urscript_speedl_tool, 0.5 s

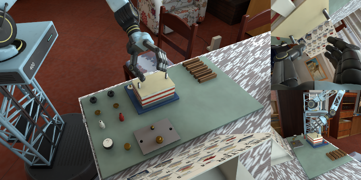R 18 509 577, 33 50 -80, 86 -51 3, 68, tips 0 -47 176, 30 44 178, 0 44 178, -30 44 178. Base. Camera 709, -7 73 68, 100 9 0

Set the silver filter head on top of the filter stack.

speedl(in_tool([-0.067, -0.012, 0.099, 0.14, 0.39, -0.94]), a=5)
rq_move(76)
set_thumb([0.000, -0.027, 0.000])
set_index([0.000, 0.031, 0.000])
set_middle([0.000, 0.028, 0.000])
set_ring([0.000, 0.028, 0.000])
set_base([0.000, 0.000, 0.000])
